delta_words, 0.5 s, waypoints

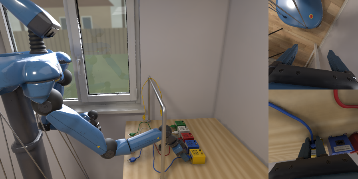R 281 689 762, 57 82 1, -2 0 100, 19. L -317 758 1032, 0 100 0, -27 0 96, 94. Base. Camera 1595, -1 32 95, 100 3 0

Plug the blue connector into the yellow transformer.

R right 18 tipaway 0 close 19 L right 1 tipaway 0 B500500500
